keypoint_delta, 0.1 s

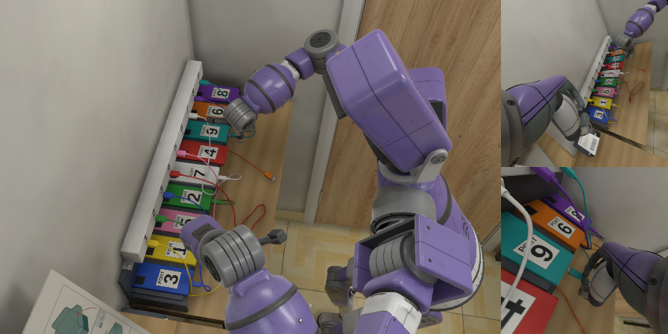R -24 1169 941, -1 100 -9, 19 9 98, 0, tips 17 38 106, 20 53 108, 7 45 63, -10 43 56. L -70 813 380, 0 100 0, 58 0 -82, 5, tips 17 -32 106, 18 -62 108, 6 -43 74, -10 -41 66. Base. Camera 2078, 0 82 58, 100 0 0

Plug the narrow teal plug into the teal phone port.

R499500500t501507496i501493496m500500500r500500500 L500500500t500500501i500500499m500500500r500500500 B500500500
